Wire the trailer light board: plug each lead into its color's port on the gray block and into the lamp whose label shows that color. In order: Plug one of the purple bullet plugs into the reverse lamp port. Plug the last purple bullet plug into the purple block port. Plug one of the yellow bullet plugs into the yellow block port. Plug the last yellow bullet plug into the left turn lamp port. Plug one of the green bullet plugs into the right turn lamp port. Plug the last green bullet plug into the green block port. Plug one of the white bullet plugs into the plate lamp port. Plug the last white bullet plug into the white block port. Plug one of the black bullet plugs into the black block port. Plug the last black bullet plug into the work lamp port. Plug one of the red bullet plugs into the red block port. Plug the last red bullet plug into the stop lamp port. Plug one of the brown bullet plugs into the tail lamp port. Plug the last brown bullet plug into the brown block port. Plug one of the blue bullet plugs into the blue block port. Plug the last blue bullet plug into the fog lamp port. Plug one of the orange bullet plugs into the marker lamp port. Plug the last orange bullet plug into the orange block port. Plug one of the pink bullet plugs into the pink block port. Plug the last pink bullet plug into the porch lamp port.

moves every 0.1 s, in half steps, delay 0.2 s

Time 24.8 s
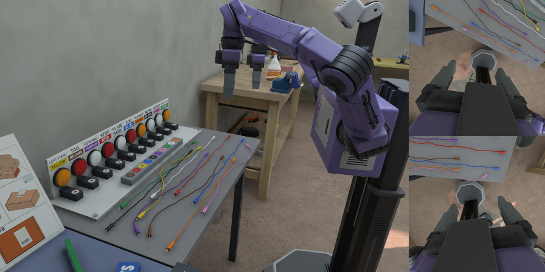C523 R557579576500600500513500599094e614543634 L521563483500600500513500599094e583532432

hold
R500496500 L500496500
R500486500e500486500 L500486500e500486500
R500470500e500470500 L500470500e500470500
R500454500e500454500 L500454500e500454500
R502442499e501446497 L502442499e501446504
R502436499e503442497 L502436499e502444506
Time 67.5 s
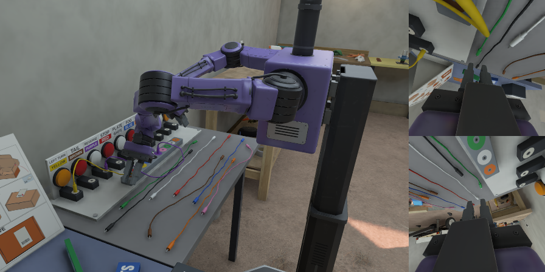C523 R485628578536579550425492566018e532552590 L444641473475577441595509472018e474552438

R526600556522492474500e489584466 L506536504470514499500
R516582535519492478500e485578456 L503528503476512499500
R508560514515494483500e487560456 L501520502480510499500
R501532504509496490500 L500510500
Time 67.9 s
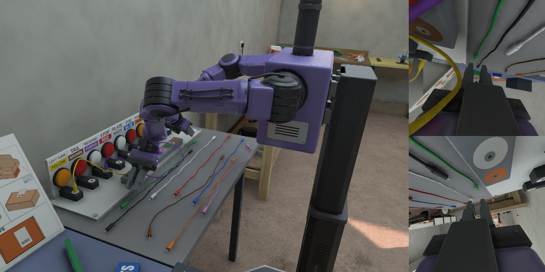C523 R490645589545565561421496562018e530565585 L445647474471566431593502463018e476558448

hold
R500502500
hold
hold
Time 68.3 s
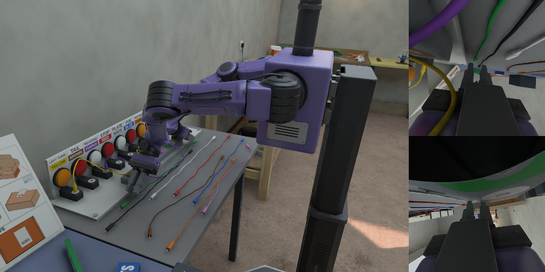C523 R490649590547560565420497560018e529570581 L445649474469563428592500461018e476560451

R510502515 L492502484
R520506531500498500500 L483506466
R529516542 L478516453
R528526540 L478526455500502500500
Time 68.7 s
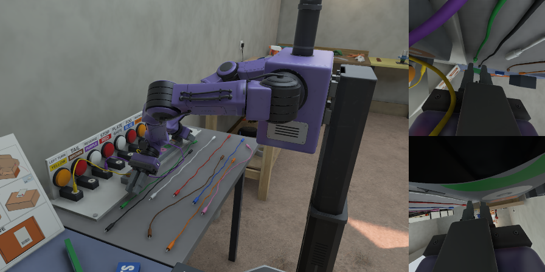C523 R492649592546560565420497560018e530569583 L444649472469563428592500461018e476560449

R520528529 L483528468
R511526517 L488526481
hold
hold
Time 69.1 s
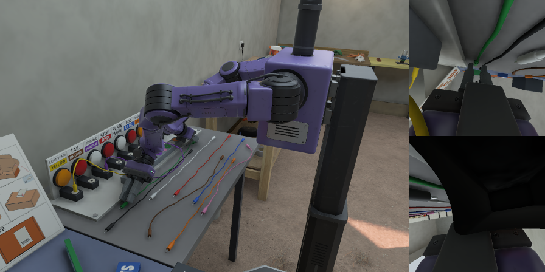C523 R495653597545561565420497559018e532570587 L440653465469563429592500460018e476562446

R505514507
R507512508502500495483 L498502505500500500482
hold
hold
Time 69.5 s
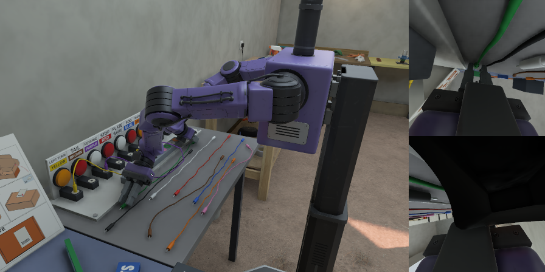C523 R495653597544563564419496559011e533570588 L440654465469563429592500460016e476563446

R507510508
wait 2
R519502499506488493500e505502509
R530494488506476493500e513488523
R540496482504464494500
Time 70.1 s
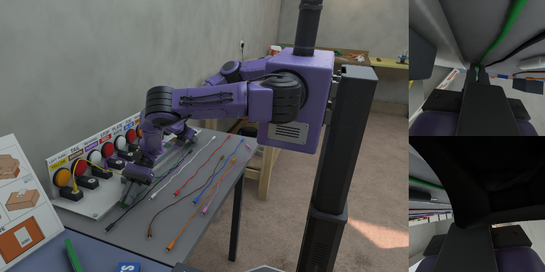C523 R495653597544562565419496558010e533570588 L440654465469563429592500460009e476563446

R537498479499464498510
R526502484500474500507 L500500500500500500500
hold
hold
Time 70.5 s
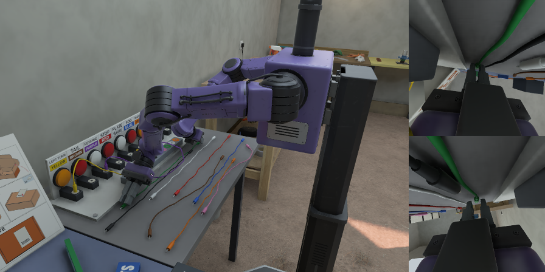C523 R502653594531560574409497541017e536567594 L440654465468563429592501460009e476563446

R500502500501500497500
R499504498510500494500
R499508496518500491500
R498508494519500493500
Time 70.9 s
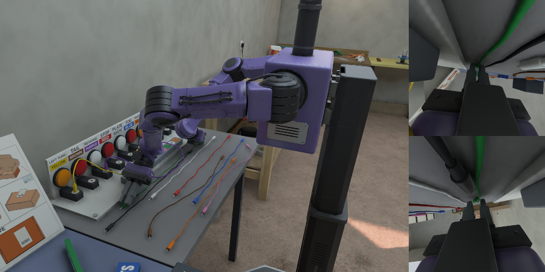C523 R502653594530559575408497539017e536567593 L440654465469563429592500460009e476563446

hold
hold
R500500500500500500483
hold
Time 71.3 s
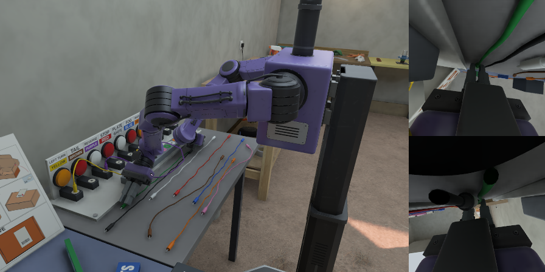C523 R502654593532551580408497539017e533569587 L440654465469563429592500460009e476563446

hold
hold
hold
hold
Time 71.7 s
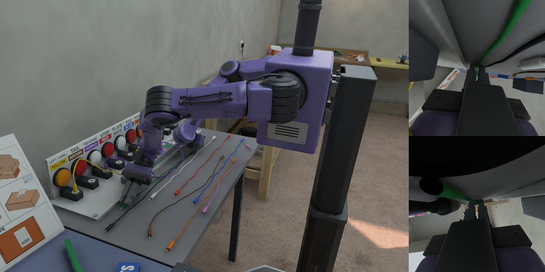C523 R502654593532552579408497539010e533569588 L440654465469563429592500460009e476563446

R500500500500500500510
R500500500500500500507
hold
hold
R501500502
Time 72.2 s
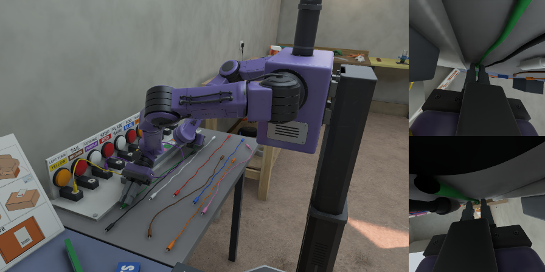C523 R502654593532552579408497539017e533569588 L440654465469563429592500460009e476563446

R502502506
R503502507500500500483
hold
hold
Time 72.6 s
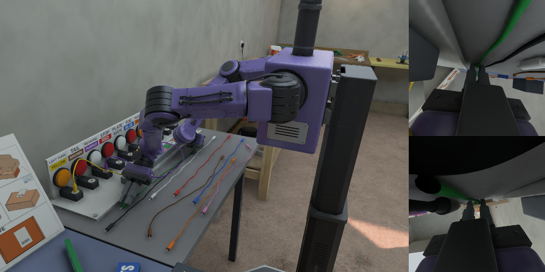C523 R502654594532552579408497539011e533569588 L440654465469563429592500460009e476563446

hold
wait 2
R509498501499500503500 L509496496503498501500
R516492498495502504500e511490522 L521490492507496502500e496486474
R531482492489506511500e522474541 L540476487516492502500e491468450
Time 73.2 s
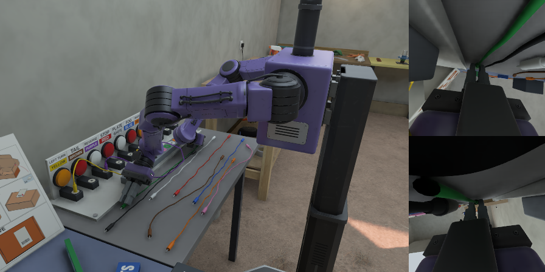C523 R502654594532552579408497539010e533569588 L440654465469563429592500460009e476563446

R546470485484512519500e533458558 L560462483524488501500e494450429
R561454481478516526500e547442572 L584444489533484502500e494434417
R573440478475518529500e564432582 L604432503539480502500e501428418
R573424485472518528500e581424587 L610424528542478503500e506430438
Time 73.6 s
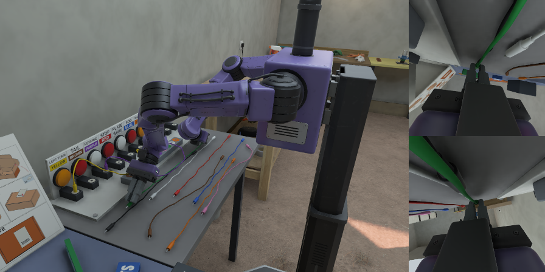C523 R508650592530561573410492544010e538563597 L449649463471571436594506465009e475555436

R562412495472520528500e600426586 L607424555541478501500e508436458
R537402513472520528500e612434579 L595426579541478501500e507448484
R508400531473520530500 L584430594541480501500e506458498
R478408547473518530500 L571436607541480501500e504464516
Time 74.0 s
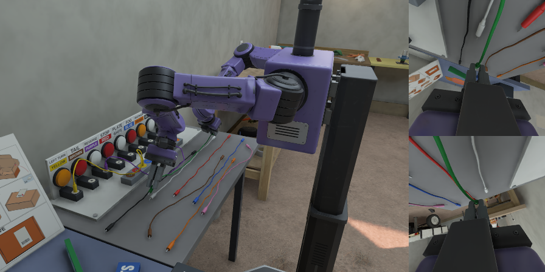C523 R519636591525577559418485555010e553551612 L467636470476584452597515480010e476544427

R456418558473518530500 L562440616542480503500e502472527
R438430562473518530500 L550444624544480502500e501476532
R429440566474518532500 L541448630544480502500e501484540
R425450566474518532500 L531452631544480502500e501488540
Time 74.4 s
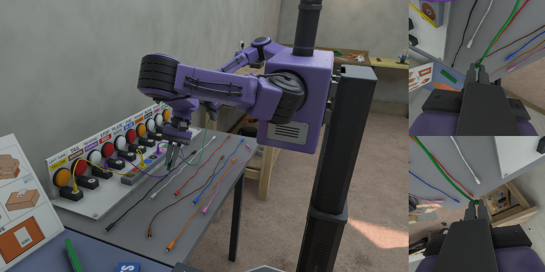C523 R514622599516589543427481566010e571546620 L477626489479593471598520495010e476539430

R420458565474518532500 L524454634544480502500e501492547
R418466564474518532500 L517458637544480502500e501496547
R415472563472518532500 L509462640544480502500e501504553
R413480564472518532500 L498466640544480502500e501512553
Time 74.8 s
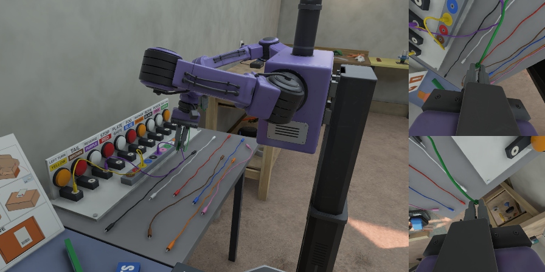C523 R500614610504596527439481577010e577546621 L482618511480598492597521512010e476537438

R410486562472518532500 L490472641544480502500e502514551
R410498561474518532500 L480478638546480502500e503524552
R411508558474518532500 L470486638546480504500e504532554
R413526553474518532500 L457496634545480504500e504538550
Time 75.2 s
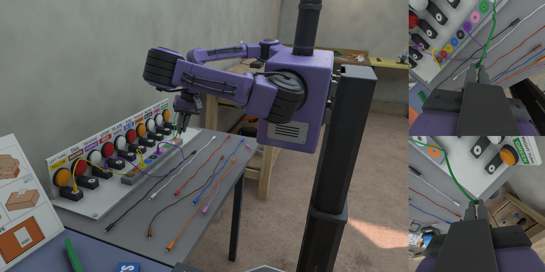C523 R485611621488599511451484586010e575548621 L481613535478597513594518528010e477539448

R420544548474518532500 L446512628545480504500e505548547
R436568540474518532500 L439542609545480504500e504562537
R452584531474518532500 L438572588545480504500e501576525
R473592519475516531500e500536500 L449596556543480505500e500584506
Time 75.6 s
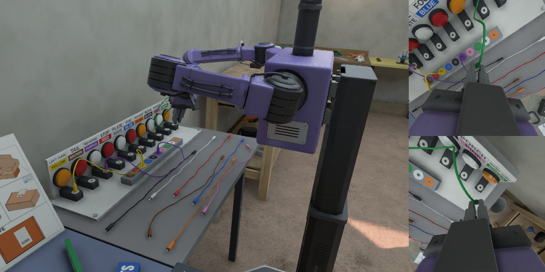C523 R472617630471596498462491592010e570553620 L473614556473590534590511543010e478546456

R487590509477516528500e513548501 L467606530538484505500e501586491
R497578503484512519500e513542499 L485598510529488504500e502576489
R502566499490508513500 L496584501520492501500
R501546497 L500560500
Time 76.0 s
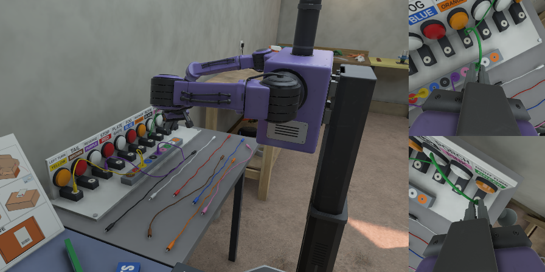C523 R468632633456589488472499596010e571561620 L466631563467581549585502553010e478560457

R501532497 L499540498
R501516497498500501500 L500522500
R501508497
hold
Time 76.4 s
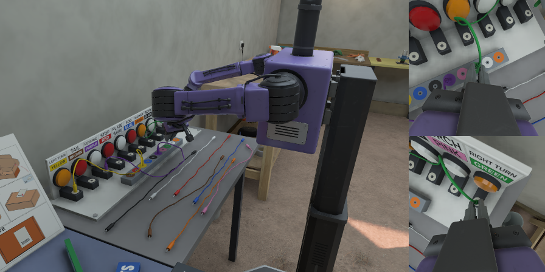C523 R468638633453587487473500596010e571564619 L466639563466578552584500555010e478565457

hold
R499504498 L499506498
R497510497 L499512498
R497514497 L501516497
R499514498 L502514499
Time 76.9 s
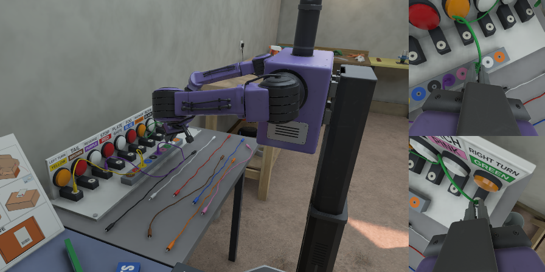C523 R468639632453587487473500596010e571565619 L466640563466578552584500555010e479566457

R500514500 L502514499
R502514499 L500514500
R500512500 L500512500
hold
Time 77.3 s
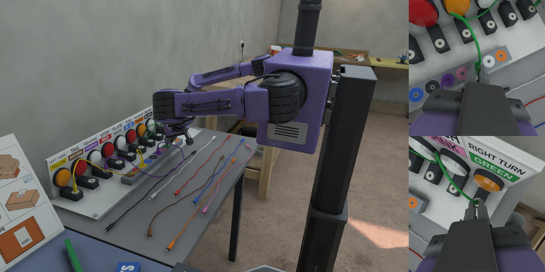C523 R468641632453587487473500596010e570565619 L466642563466578552584500555010e479567457

hold
hold
R500526500500500496500 L497522499495500498500
R499542498502500493500 L497538499
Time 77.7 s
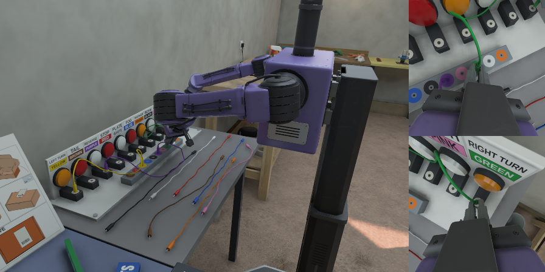C523 R468642632452587487473500596010e570566618 L466643563466578553584500555010e479567457

R497552499 L497548499494500496500
R500554500503500492500 L498550501494500496500
R500556500502498489500 L498546501491500493500
R498556501501498485500 L499546503486500492500e509514513
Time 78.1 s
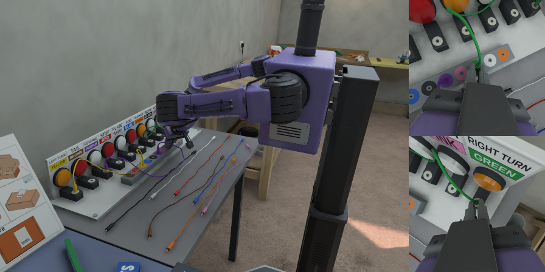C523 R468643632451587488474499597010e568567618 L466645563465577553584500555010e480569459

R498556501499496481500 L497546503485500489500
R498556501501498480500 L497546503482500488500
L497546503487502488500
R498552501500498489500 L497542503491502493500
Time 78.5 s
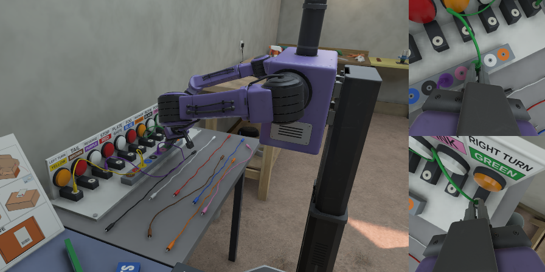C523 R468643632454588489474498597010e567566617 L466645563466578552583500555010e480569460

R498530501497496497500 L498520501497502497500
R500508500494496502500e523504508 L500498500500500500500
R500502500 L500492500500500500500
R500500500498500501500
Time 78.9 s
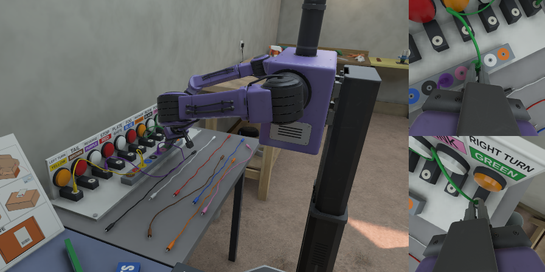C523 R468643632453587488473499596010e569566618 L466645563466578552584500555010e480569458

hold
hold
R499500498500500500500
R500500500
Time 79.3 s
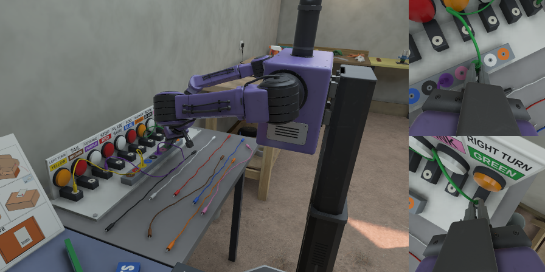C523 R468643632453587487473500596010e570566618 L466645563466579551584500555010e479568458

L500492500
hold
R499508498501500502500
R499522498500500504500
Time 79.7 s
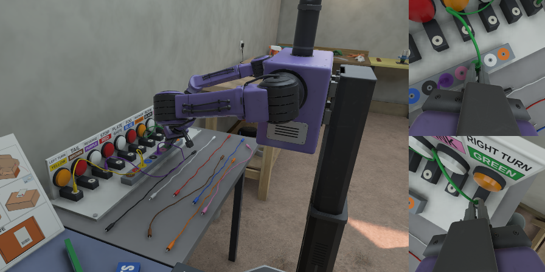C523 R468643632453587487473500596010e570566618 L466645563467579551584500555010e480568458

R499536498498500507500
R499546498
R499550498
R499546498502498493500
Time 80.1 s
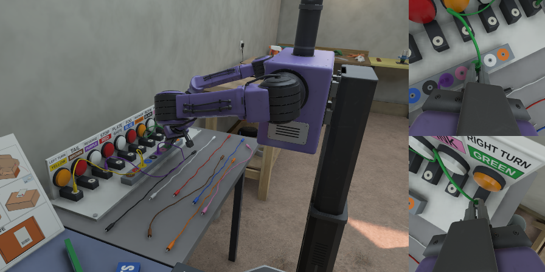C523 R468644632449585486473500596010e571568618 L466644563466578552584500555010e480568458

R499546498504498488500
R499546498504498483500
hold
R499546498502500489500
